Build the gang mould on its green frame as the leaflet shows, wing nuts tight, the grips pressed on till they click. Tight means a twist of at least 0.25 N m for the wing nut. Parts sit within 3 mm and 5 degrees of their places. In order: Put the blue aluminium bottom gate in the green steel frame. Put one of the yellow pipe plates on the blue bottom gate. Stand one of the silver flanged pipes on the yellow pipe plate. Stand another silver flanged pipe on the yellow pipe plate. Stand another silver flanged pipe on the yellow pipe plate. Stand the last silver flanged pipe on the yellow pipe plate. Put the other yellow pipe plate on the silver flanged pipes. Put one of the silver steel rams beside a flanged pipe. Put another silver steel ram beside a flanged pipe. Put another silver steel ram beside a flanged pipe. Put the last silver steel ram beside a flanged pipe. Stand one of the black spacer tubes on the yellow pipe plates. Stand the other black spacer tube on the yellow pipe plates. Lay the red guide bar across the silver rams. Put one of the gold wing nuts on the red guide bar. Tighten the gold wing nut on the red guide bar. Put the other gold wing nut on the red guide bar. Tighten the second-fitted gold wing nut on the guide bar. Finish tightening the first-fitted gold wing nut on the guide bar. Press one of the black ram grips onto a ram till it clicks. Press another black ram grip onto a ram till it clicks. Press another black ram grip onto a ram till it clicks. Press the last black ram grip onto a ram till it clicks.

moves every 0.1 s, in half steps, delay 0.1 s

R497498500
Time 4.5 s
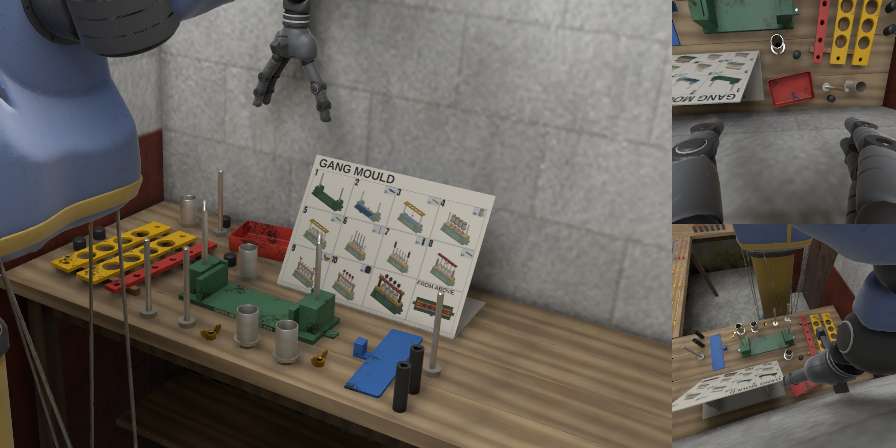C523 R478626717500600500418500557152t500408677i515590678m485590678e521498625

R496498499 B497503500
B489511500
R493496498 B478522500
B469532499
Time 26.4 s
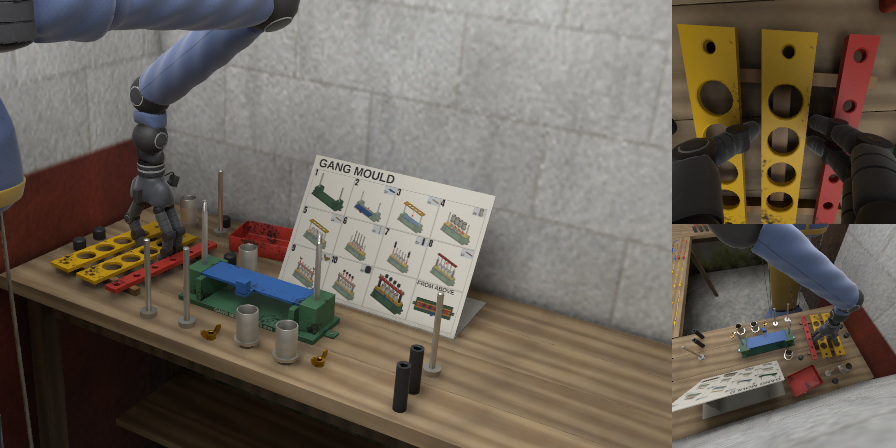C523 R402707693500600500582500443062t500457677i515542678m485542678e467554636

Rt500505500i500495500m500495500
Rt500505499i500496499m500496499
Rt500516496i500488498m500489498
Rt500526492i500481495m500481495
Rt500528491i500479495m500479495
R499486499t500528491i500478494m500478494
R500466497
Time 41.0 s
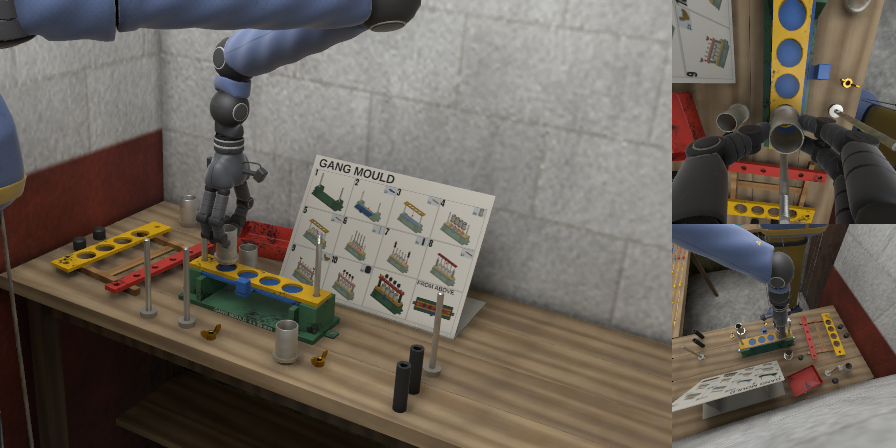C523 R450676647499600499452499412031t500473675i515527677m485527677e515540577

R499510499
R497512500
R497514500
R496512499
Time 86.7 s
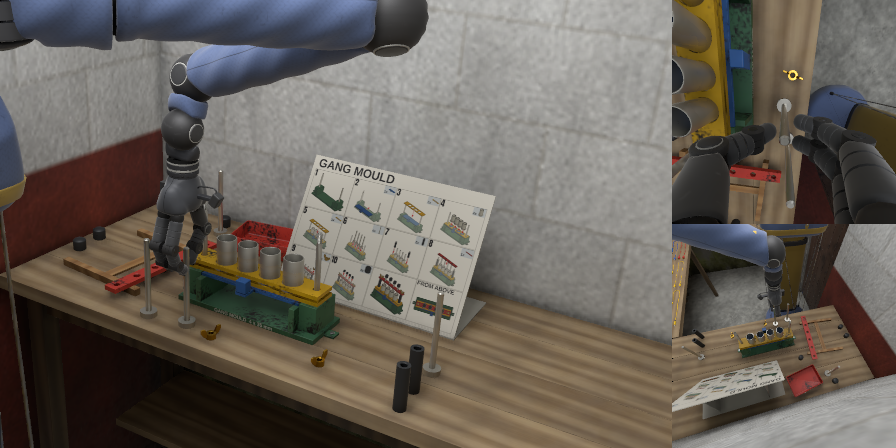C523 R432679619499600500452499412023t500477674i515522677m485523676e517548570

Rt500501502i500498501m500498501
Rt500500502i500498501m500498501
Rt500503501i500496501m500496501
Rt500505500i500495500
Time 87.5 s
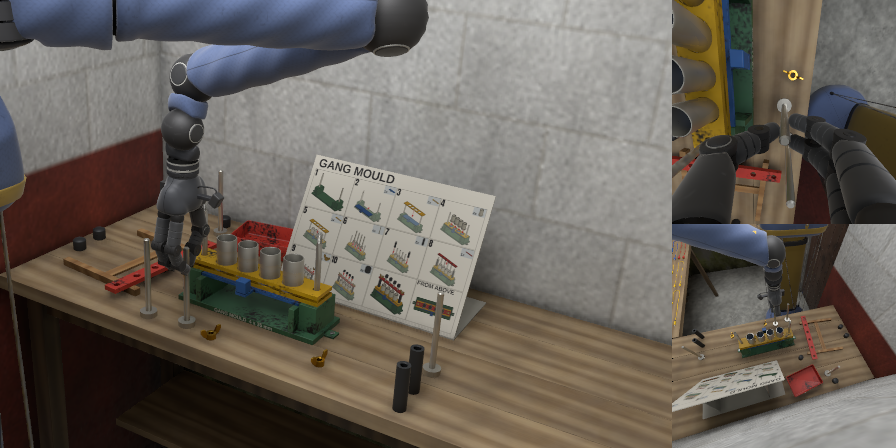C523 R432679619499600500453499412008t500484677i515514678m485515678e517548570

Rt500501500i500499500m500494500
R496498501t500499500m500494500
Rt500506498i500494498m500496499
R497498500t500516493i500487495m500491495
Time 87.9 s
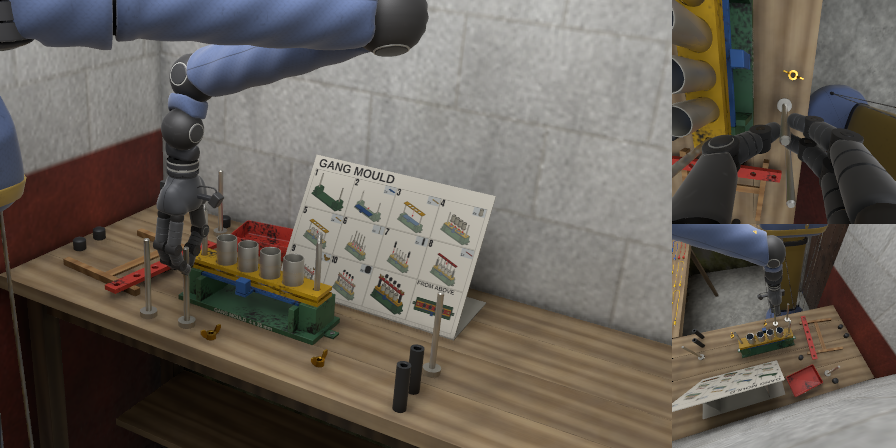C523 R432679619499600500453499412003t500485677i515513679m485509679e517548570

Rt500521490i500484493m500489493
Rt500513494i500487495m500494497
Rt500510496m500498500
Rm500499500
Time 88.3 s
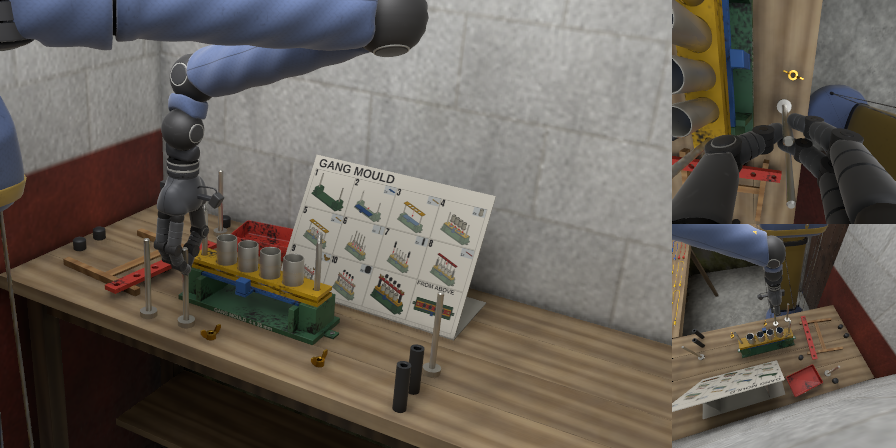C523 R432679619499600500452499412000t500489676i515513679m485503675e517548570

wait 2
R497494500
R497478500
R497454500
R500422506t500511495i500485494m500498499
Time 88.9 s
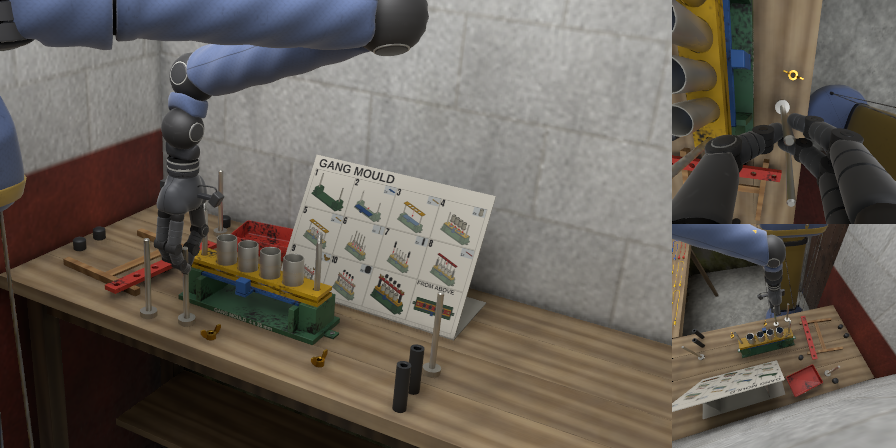C523 R432678619499600500453499412000t500489676i515514679m485503675e517547570

R503398511499500499500e503426489
R510384524496500499500t500514494i500483493m500496498e500414492
R515386536494500500500t500516492i500481492m500494497e496412493
R528394554493500498500t500518491i500478491m500492496
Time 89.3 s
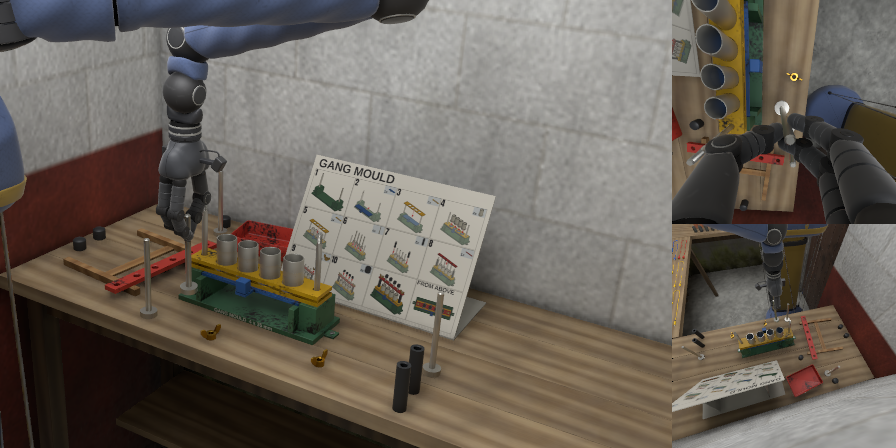C523 R434659622500600499453499412000t500490676i515514679m485503675e517533569

R536408571490500498500t500520489i500476489m500490495e486424514
R541434583487500498500t500522488i500474488m500489494e471410536
R544454591490500498500i500474487e455392552
R537478575492500497500t500522488e464426546
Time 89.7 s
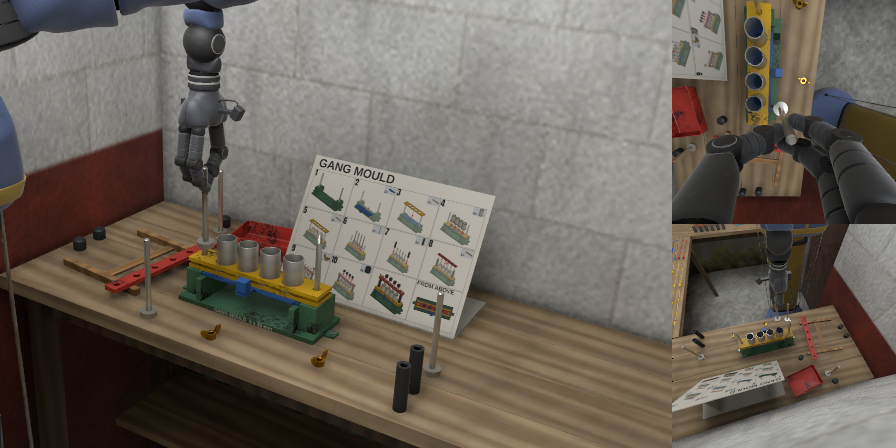C523 R441641635500600493453494412000t500491676i515513679m485501674e513515573

R528494551494500497500e478480535
R515506527e493506518
R507508513e497512511
R501504504500500500500e500510506
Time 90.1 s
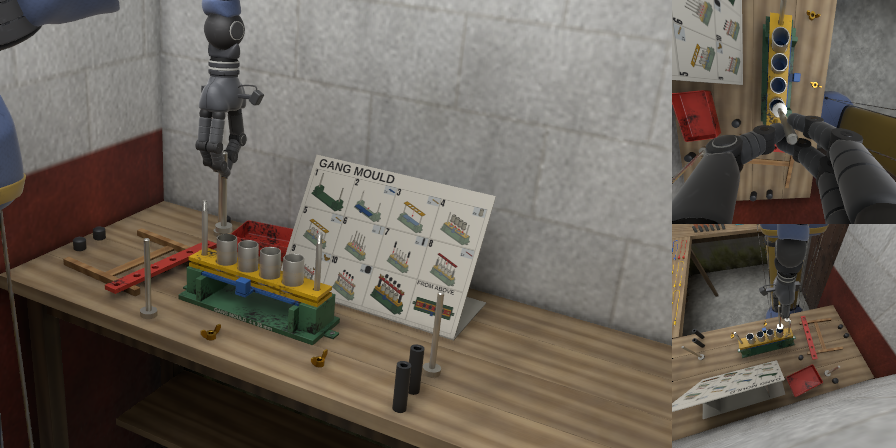C523 R448640647501599488452490413000t500491675i515513679m485501674e508506581

Re500506503
hold
hold
R497504503499500499500
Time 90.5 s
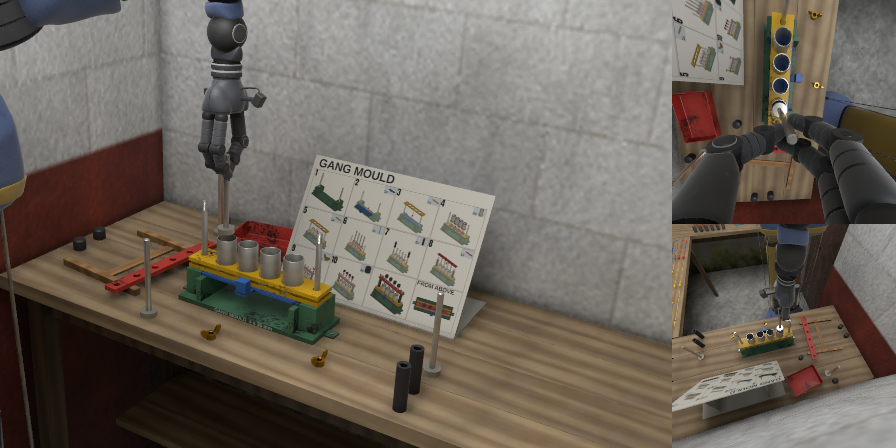C523 R448641648501599488453490413000t500491675i515513679m485501674e507507582

R500512503497500497500
R499520501
R497522500t500521489i500473487
R496512499
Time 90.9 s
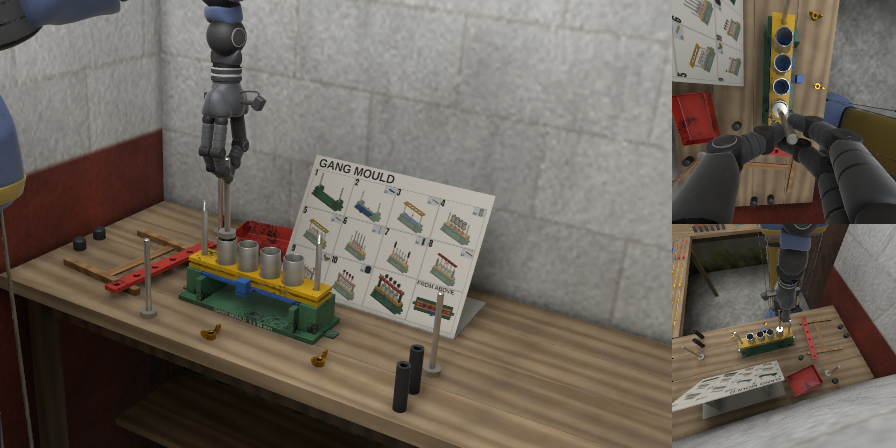C523 R449643649502599487452489413000t500491675i515513679m485501674e507509584

hold
R497506500
hold
R497504500
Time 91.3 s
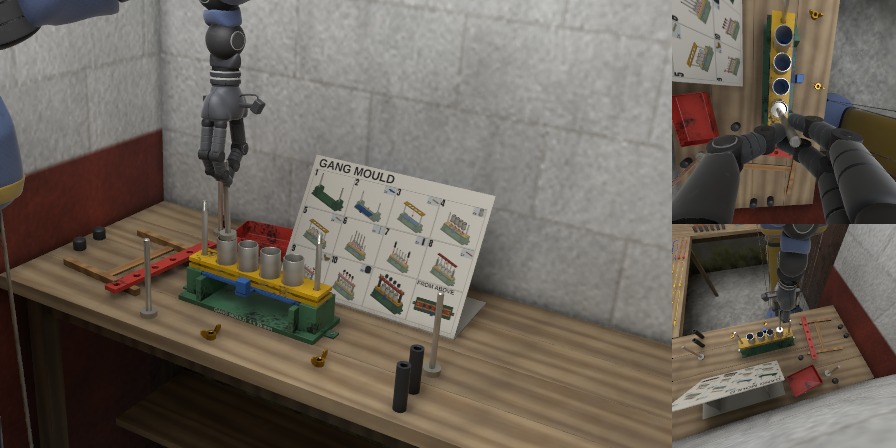C523 R448644648502599487452489413000t500492675i515513679m485501674e507509585

R497490500i500472486
R497478500
R497478500
hold
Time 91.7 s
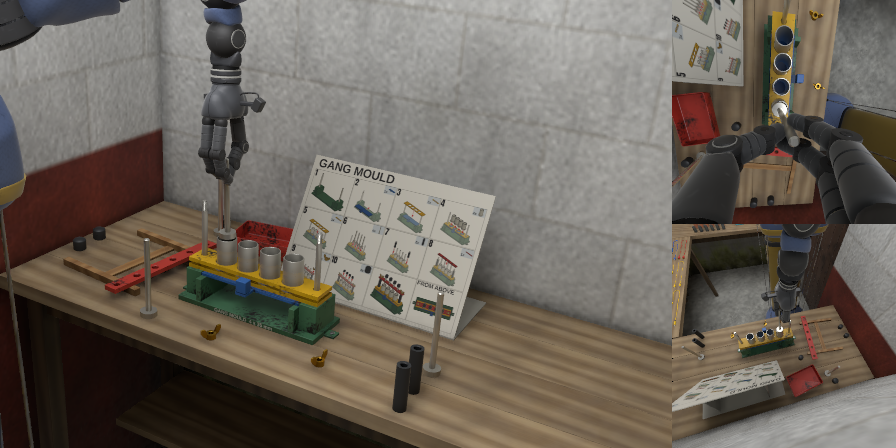C523 R449643649502599487452489413000t500491675i515513679m485501674e507509584

hold
hold
R499502499497500503500
R500510500496500504500
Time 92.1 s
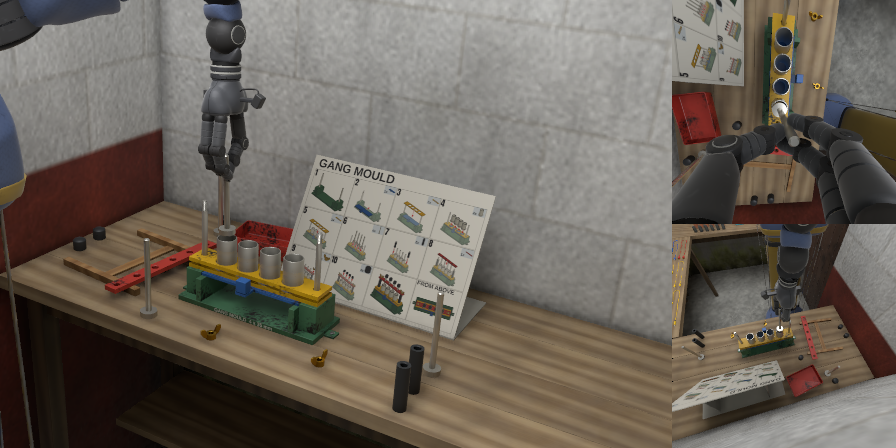C523 R449642649502599487452490413000t500491675i515513679m485501674e507508584

R500518500496500504500e501514504
R497520500e501514504
R496512499e503510500
Rt500520490i500472485
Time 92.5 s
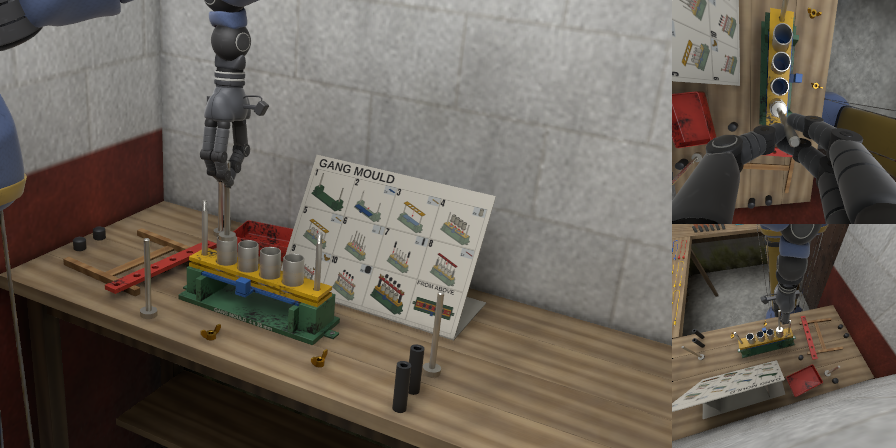C523 R449646649499599484453486413000t500491675i515513679m485501674e507510585

hold
hold
R497522500
R499546501
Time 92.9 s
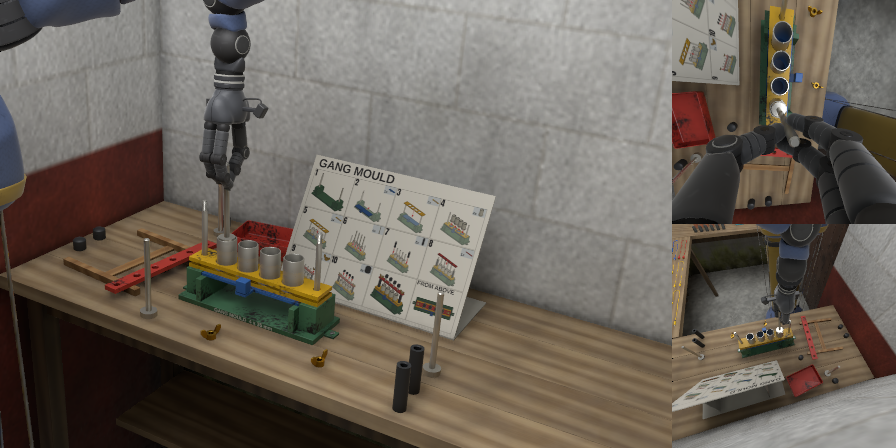C523 R449646648499599485453486413000t500491675i515513679m485501674e507510585

R499562501500500500500
R499558501
R499550499e503534509
R496536499e501524507
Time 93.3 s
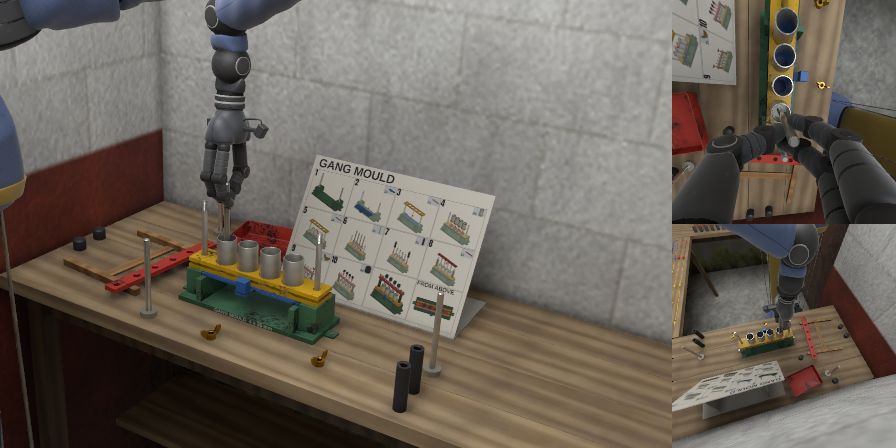C523 R449658649499599484453486413000t500491675i515513679m485501674e507519588

R496516499
R496504499
hold
Rt500519491i500472485
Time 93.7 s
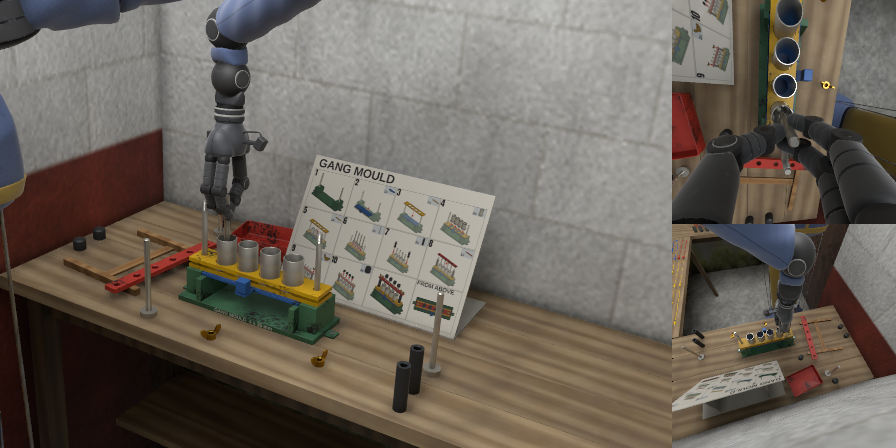C523 R449663649499599485453486413000t500491675i515513679m485501674e507522589

Rt500514493i500478489m500492496
Rt500505498i500492497m500497499
Rt500499500i500501500m500501500
Rt500498500i500502500m500502500
Rt500497500i500503500m500504500
Rt500496500i500504500m500505500
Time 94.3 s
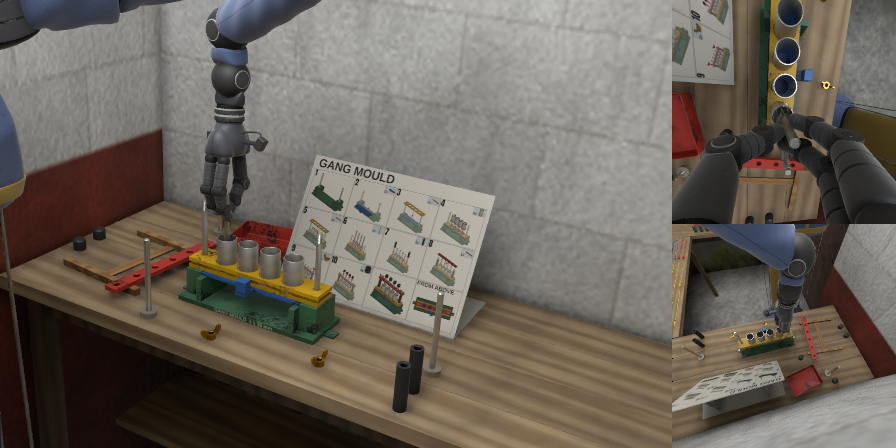C523 R449663649499599485453486413000t500489676i515515679m485502674e507522589

Rt500488500i500511499m500517502
Rt500486501i500511499m500519503
Ri500508499m500517503
Ri500502500m500510502
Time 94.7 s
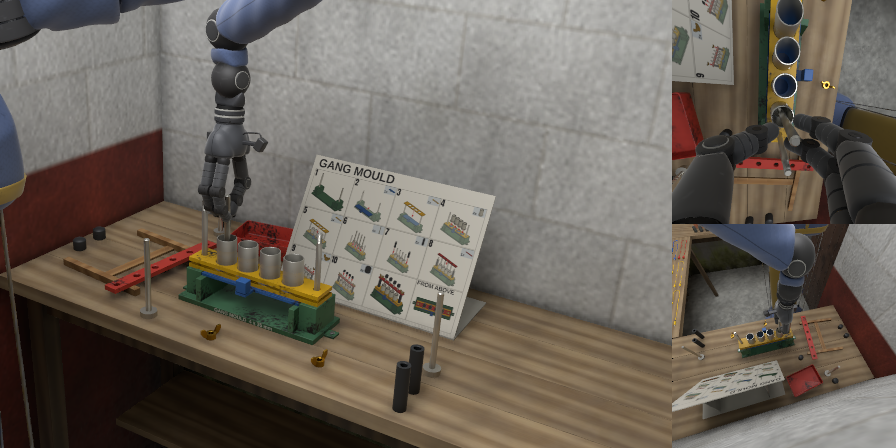C523 R449663649499599485453486413017t500479676i515523678m485515676e507522589

hold
Rt500499500
R497494500
R497468500
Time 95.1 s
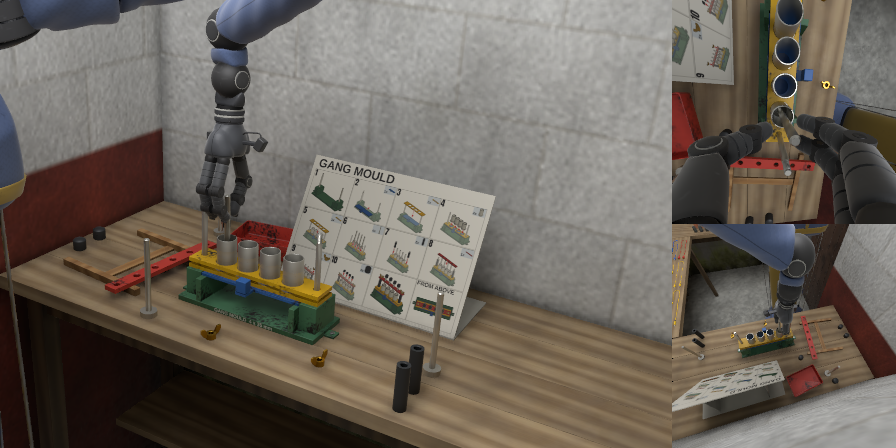C523 R449663649499599485453486413029t500474676i515526678m485524678e507522589

R494438497
R483414491503500500500m500501500e502450476
R466412480e503444472
R437444464506500500500
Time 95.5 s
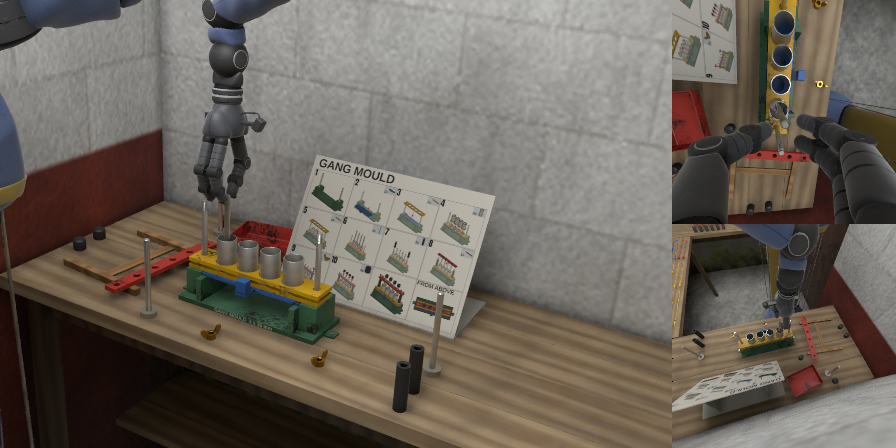C523 R447650648499599486453488413029t500473676i515525678m485525678e507515586

R412492449508500500500
R400528444510500499500
R402542442510500499500e493540530
R405550445510500502500e490546535
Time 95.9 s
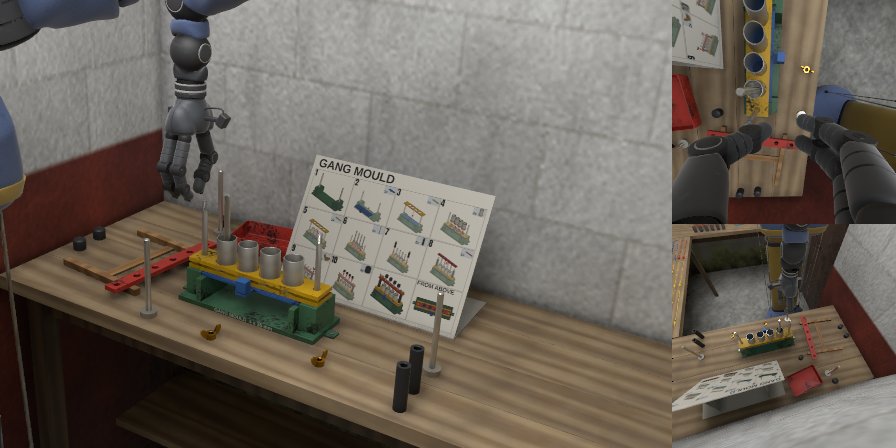C523 R430650637500600493453494412029t500473676i515525678m485525678e507514586

R410550448510500502500
R427542457507500502500
R445532467504500501500
R471516481
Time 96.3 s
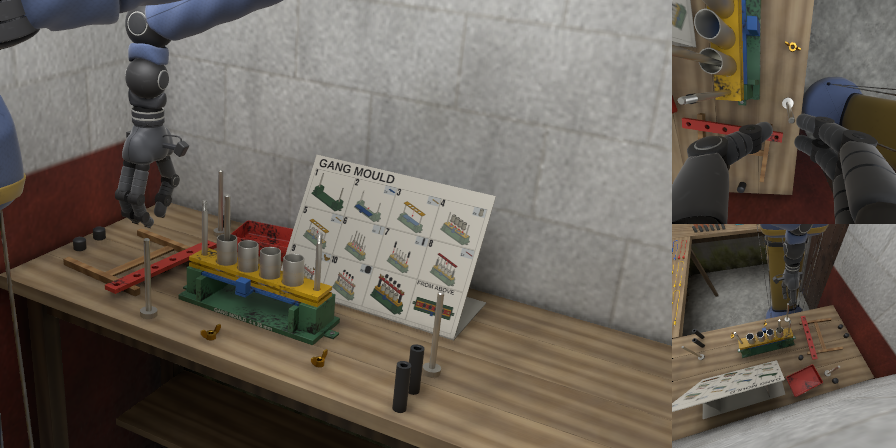C523 R414660628500600499453499412029t500473676i515525678m485526678e503523596

hold
hold
R497498500
hold
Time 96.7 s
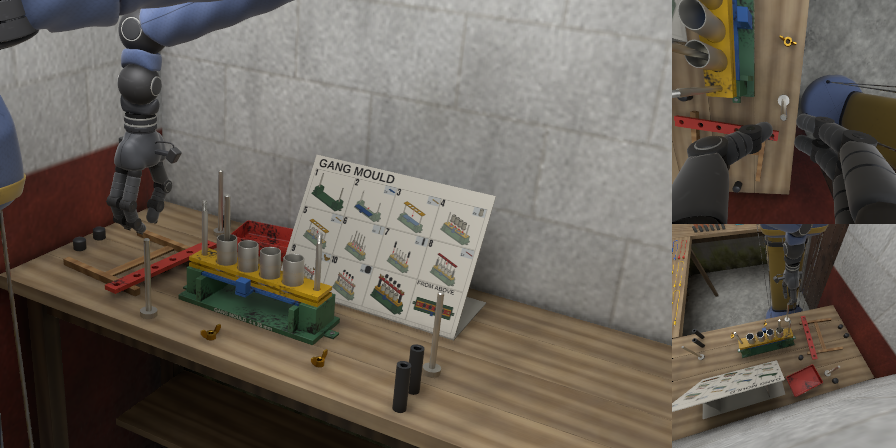C523 R412661626499600499453499412029t500473676i515525678m485526678e503526597

R496498501501500499500
R496512501
R497538500e500534503
R497560500e504552501
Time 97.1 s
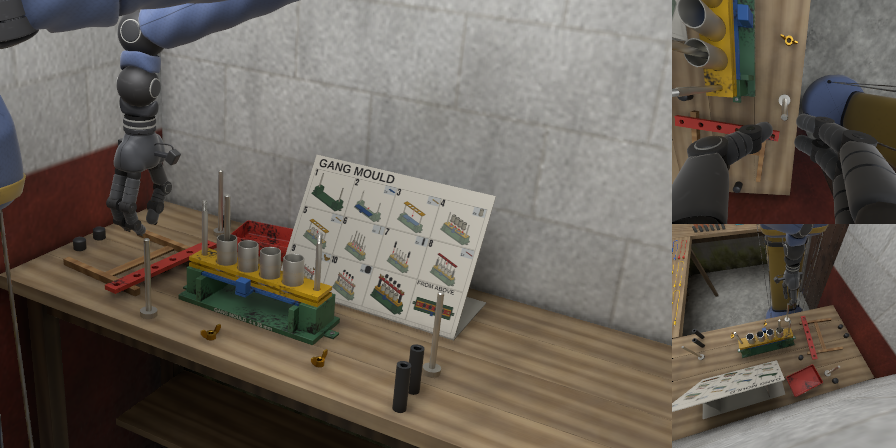C523 R411663626500600500453500412029t500473676i515525678m485526678e502527598

R499568501e501556504
R497560500501500499500
R497546500
R497526497
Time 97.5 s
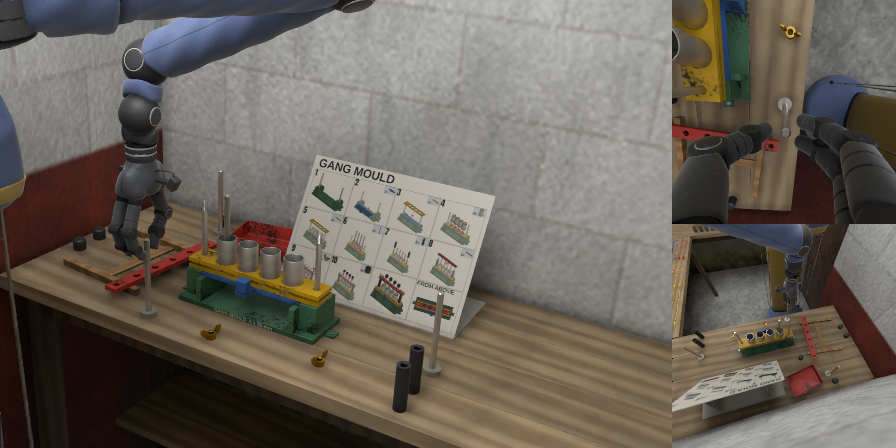C523 R411677627500600500453500412029t500473676i515525678m485526678e502537601

R497510497
R497500500
hold
hold
Rt500505500i500495500m500496500
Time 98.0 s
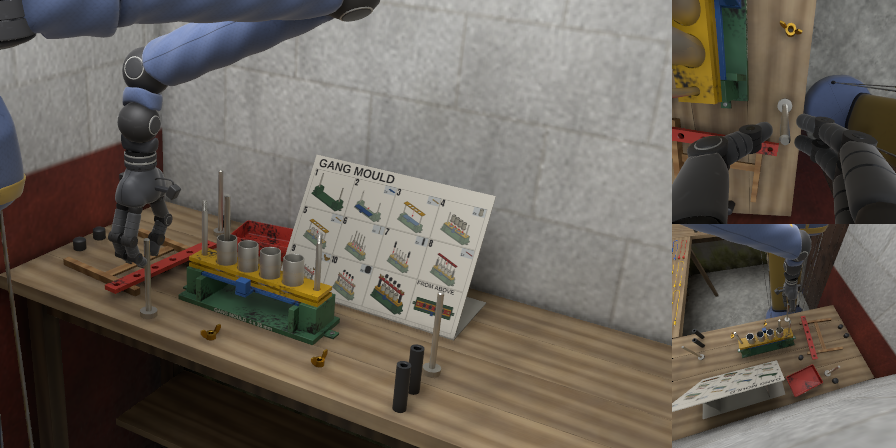C523 R411679627501600500453500412029t500473676i515525678m485526678e502541601

R499498501
Ri500495500
Rt500505500i500495500m500496500
Rt500504500i500495500m500496500
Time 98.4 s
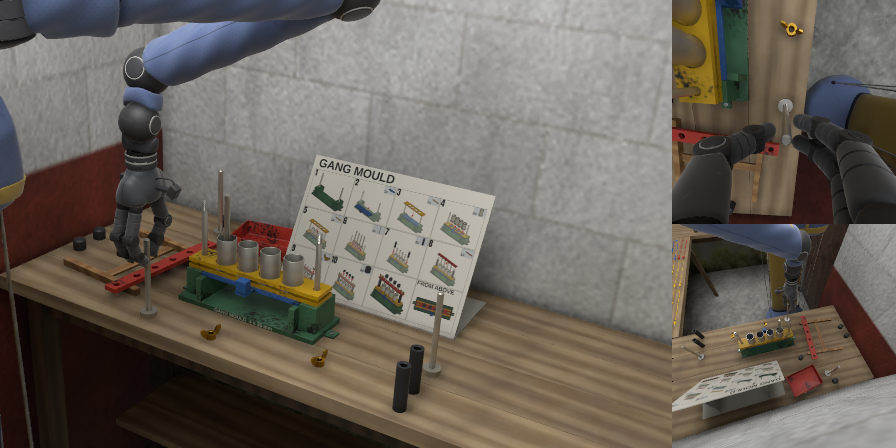C523 R412679627500600500453500412020t500478676i515521678m485522678e502541601

Rt500504500i500495500m500496500
Rt500505500i500495500m500496500
Ri500495500m500496500
Rt500504500i500494499m500496500
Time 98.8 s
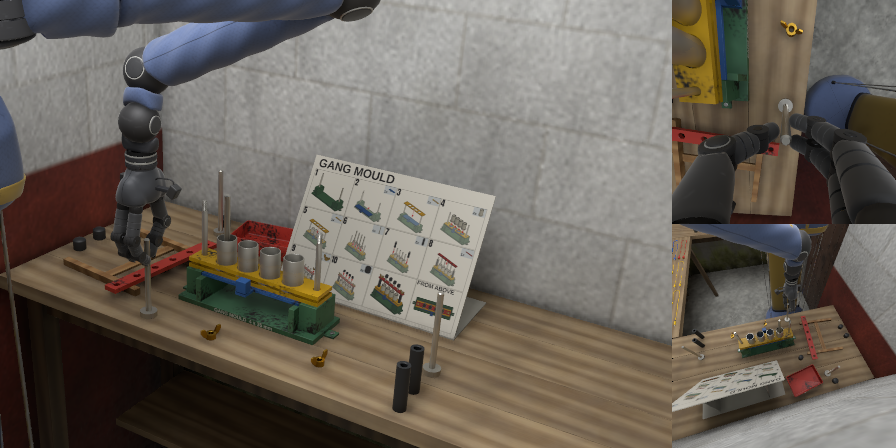C523 R412679627500600500453500412010t500484676i515515678m485517678e502541601

Rt500505500i500494499m500496500
Rt500499500i500500499m500496500
Rt500499500m500496501
Rm500496500
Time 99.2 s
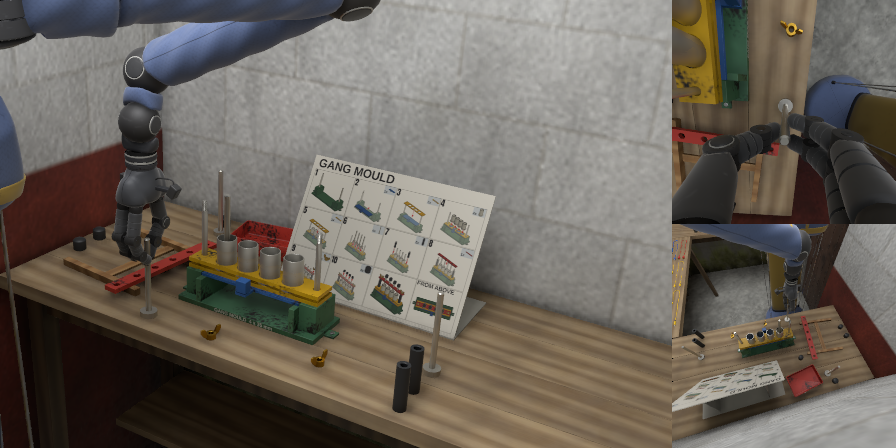C523 R412679627500600500453500412005t500485677i515514678m485513678e502541601

Rm500495500
Rt500505498i500497499m500497498
Rt500513494i500491496m500492496
Ri500490496m500493496
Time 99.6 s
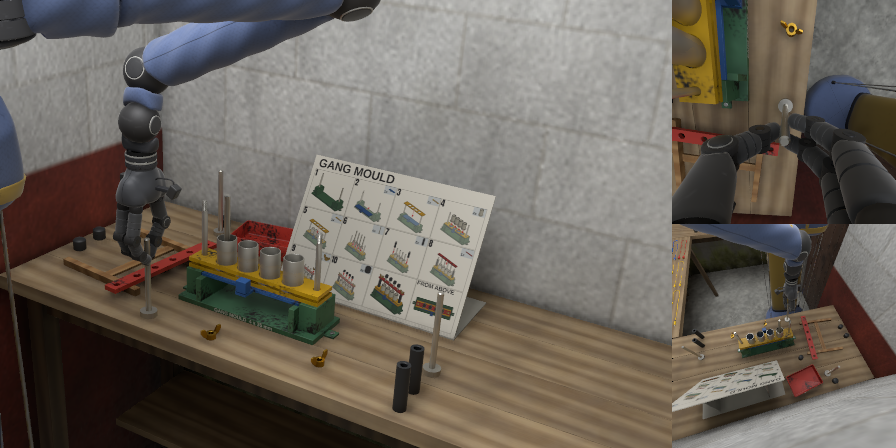C523 R412679627500600500453500412002t500486676i515514678m485508677e502541601

Rt500510496m500495498
Ri500489496m500497499
hold
Rt500509496i500488496m500497499
Rt500510496m500497499
Ri500487495
Rt500511495i500486494m500496498
Rt500512495
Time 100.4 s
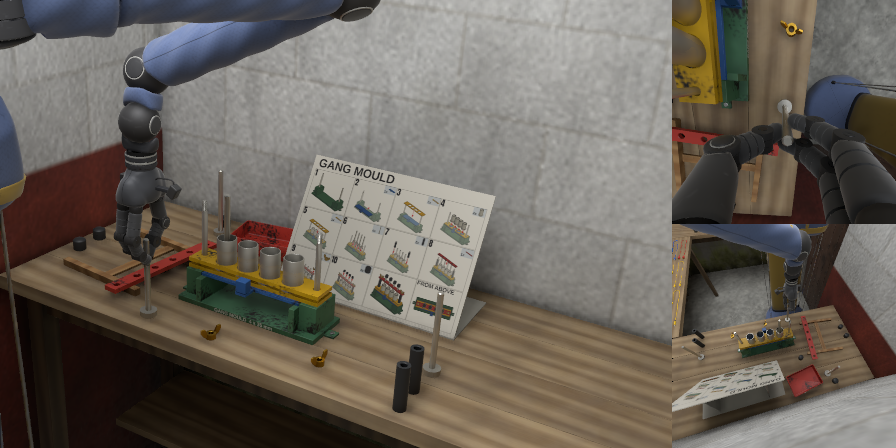C523 R412679627500600500453500412000t500489675i515514678m485503675e502541601

Ri500485494m500495498
Rt500513494
Ri500484494m500495498
Rt500514493i500483493m500494497
hold
Rt500515493i500482493m500494497
hold
Ri500481492m500493497
R500488500t500516492
R504468501t500517492i500480491m500492496
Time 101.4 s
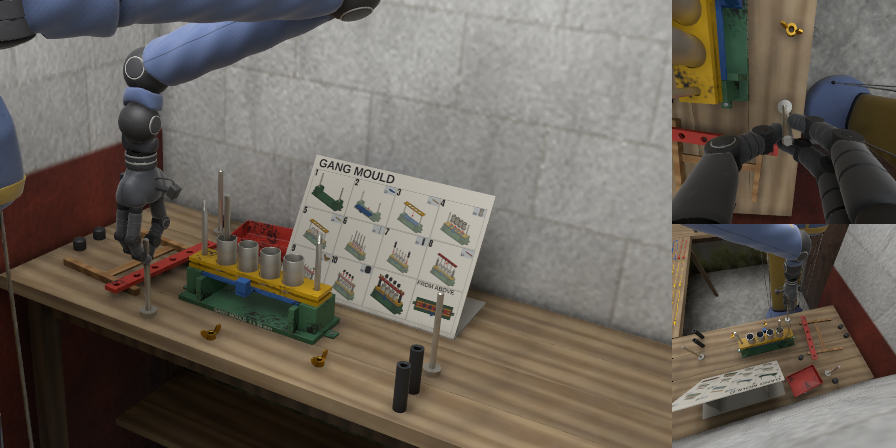C523 R412679627500600500453500412000t500490675i515513678m485501674e502541601

R518444504t500518491i500479491m500491496
R542424506497500500500t500519490i500478490m500490495e528432448
R566414505494500500500t500521489i500476489m500489494e535422427
R582412504493500498500e539418414
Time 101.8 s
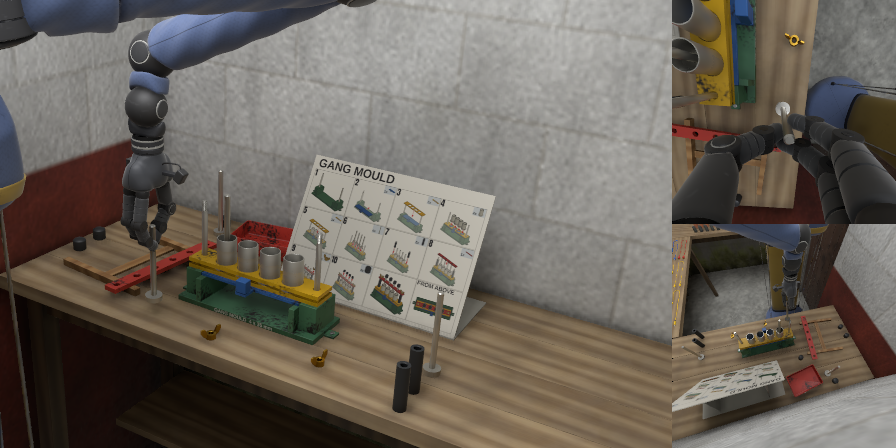C523 R416670628500600500453500412000t500490675i515513678m485500674e505532595

R589414500493500498500e537426406
R591416501493500498500e531432408
R590422507493500498500e525442414
R593424518494500497500e518442424
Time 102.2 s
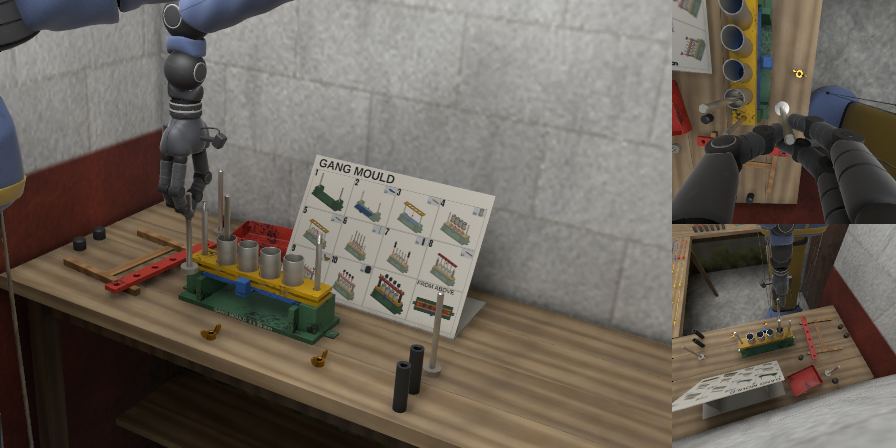C523 R435652628501600496453496412000t500490675i515513678m485500674e512516577

R591434534493500498500
R581444555492500497500
R561466560i500475488
R536494549494500497500
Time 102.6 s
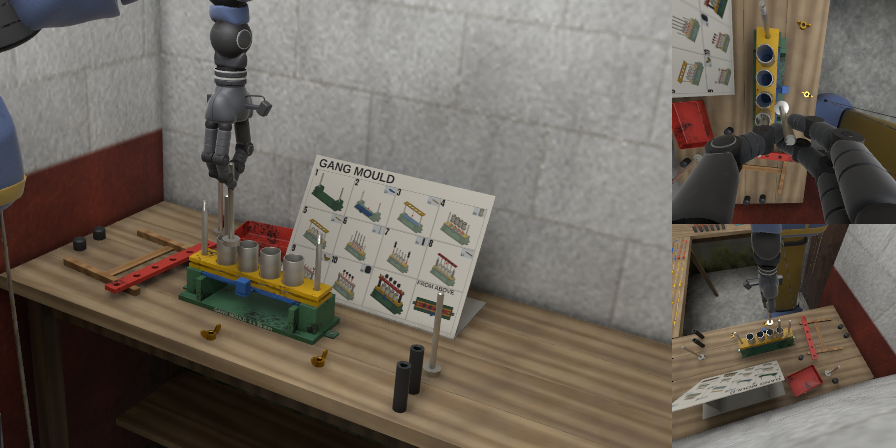C523 R454639635501600491453493412000t500490675i515513678m485500674e514506566

R517510528e494506523
R504516513e498506513
R499510501
hold
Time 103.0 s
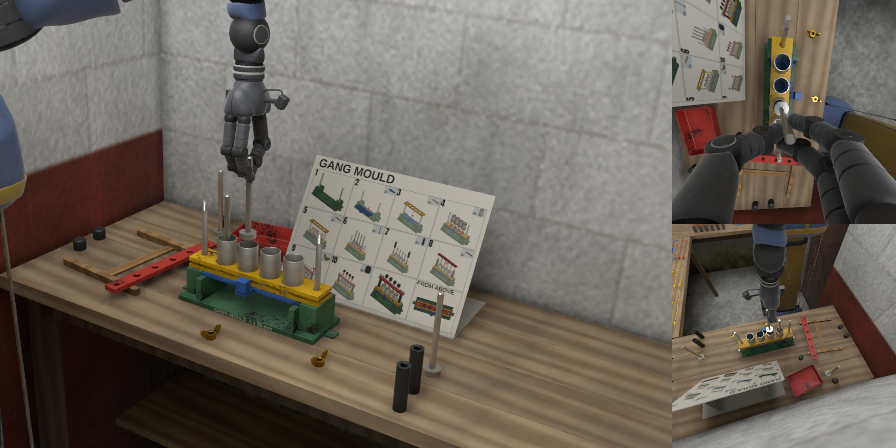C523 R460640642501599488452491413000t500490675i515513678m485500674e512506570

hold
hold
hold
hold
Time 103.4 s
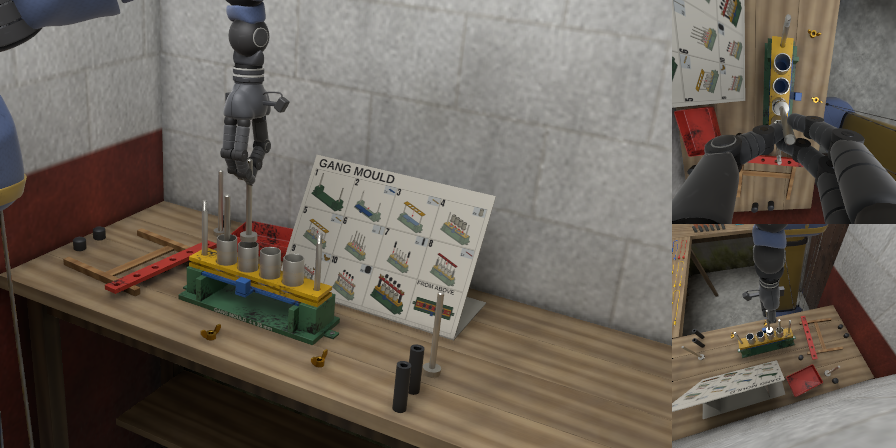C523 R460641642502599489452491412000t500490675i515513678m485500674e512506571

R497506500503500500500
R499514499504500501500
R499520499
R499520499
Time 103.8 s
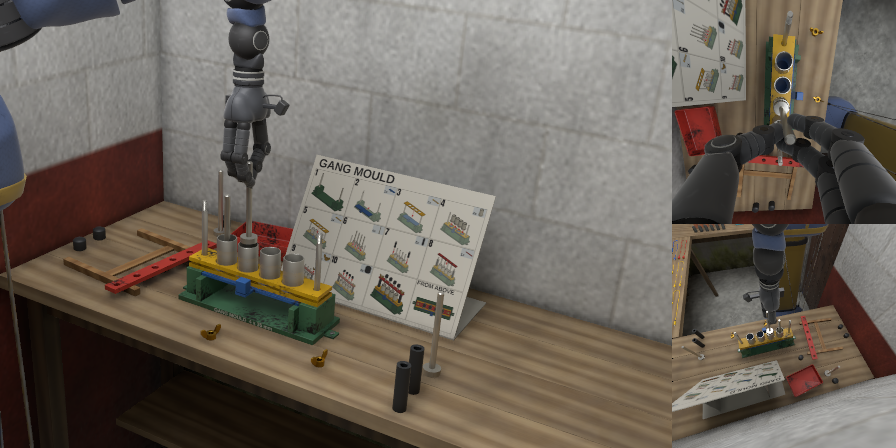C523 R460643642501600490453492412000t500490675i515513678m485500674e513508570

R497512500
hold
Rt500520490i500474487
R496496499
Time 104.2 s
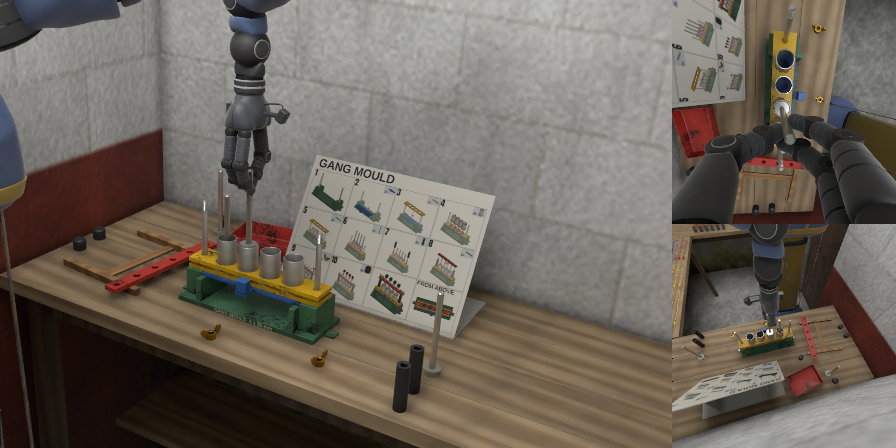C523 R460646642501600491453492412000t500490675i515513678m485500674e513510570

hold
hold
hold
R499496499
hold
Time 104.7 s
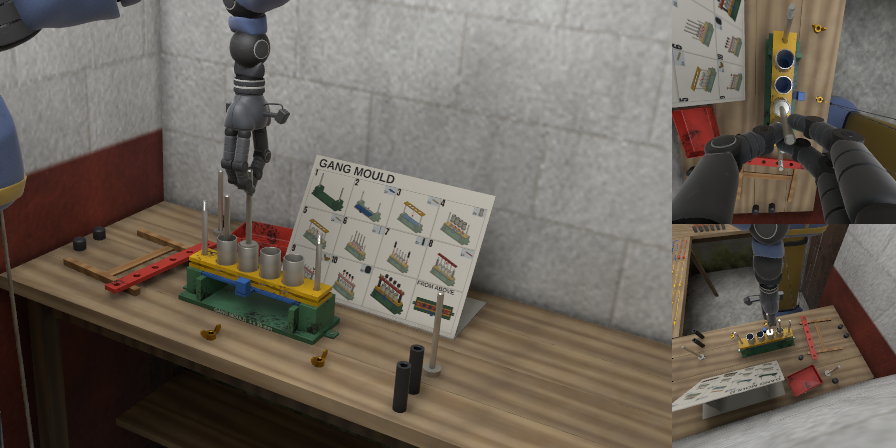C523 R460646642501600491453492412000t500490675i515513678m485500674e513510570

hold
hold
R496522499
R496546499
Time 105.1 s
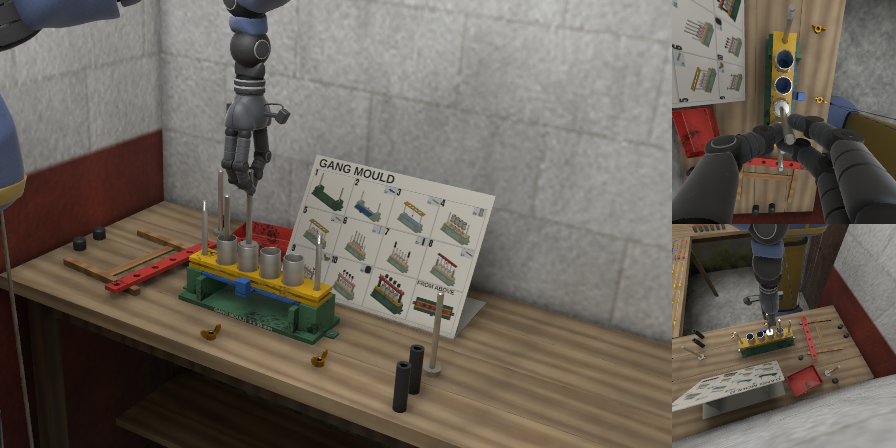C523 R461646642501600491453492412000t500490675i515513678m485500674e513510570

R496562499501500499500e504540513
R496558501e500536517
R496548499
R494534497
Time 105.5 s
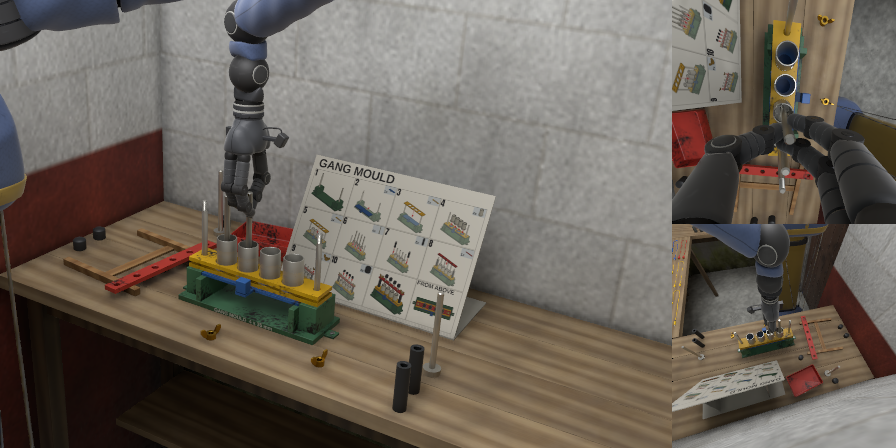C523 R460659642502600491452493412000t500490675i515513678m485500674e514517574

R496516499
R496504499
hold
hold
